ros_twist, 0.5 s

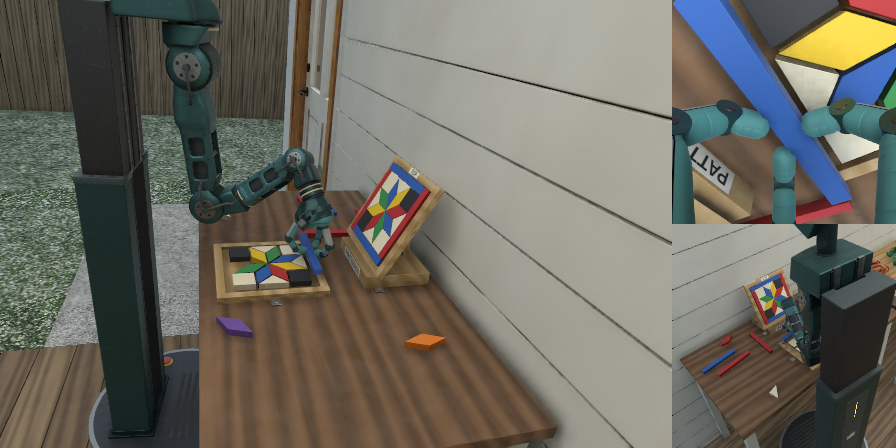R 375 -100 861, 1 0 -100, -58 81 -1, 27, tips 0 -21 135, 21 12 136, -17 10 135. Base. Camera 236 -1141 1431, 17 89 -42, 99 -14 9

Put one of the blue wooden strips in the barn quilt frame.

twist: {linear: {x: -0.013, y: -0.007, z: -0.035}, angular: {x: 0.00, y: -0.04, z: 0.02}}
gripper: {position: 0.012}
thumb: {thumb_x: 0.000, thumb_y: 0.000, thumb_z: 0.000}
index: {index_x: 0.000, index_y: 0.000, index_z: 0.000}
middle: {middle_x: 0.000, middle_y: 0.000, middle_z: 0.000}
cmd_vel: {linear: {x: 0.000, y: 0.000}, angular: {z: 0.000}}
